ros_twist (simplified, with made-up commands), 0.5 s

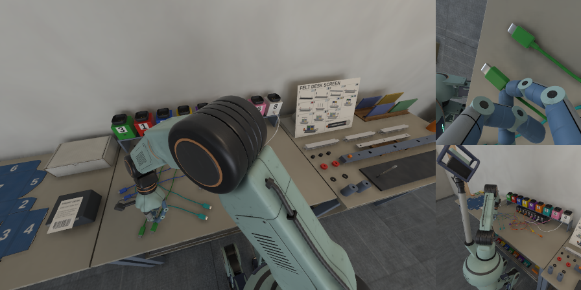R 260 383 46, -40 10 -91, 89 -22 -41, 12, tips 0 28 102, 6 2 144, -7 1 144. Base. Camera 59 191 644, 64 -16 -75, -24 -97 0

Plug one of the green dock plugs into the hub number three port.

twist: {linear: {x: 0.097, y: -0.107, z: 0.085}, angular: {x: 0.02, y: -0.02, z: 1.57}}
gripper: {position: 0.008}
thumb: {thumb_x: 0.000, thumb_y: 0.000, thumb_z: 0.000}
index: {index_x: 0.000, index_y: 0.000, index_z: 0.000}
middle: {middle_x: 0.000, middle_y: 0.000, middle_z: 0.000}
cmd_vel: {linear: {x: 0.000, y: 0.000}, angular: {z: 0.000}}
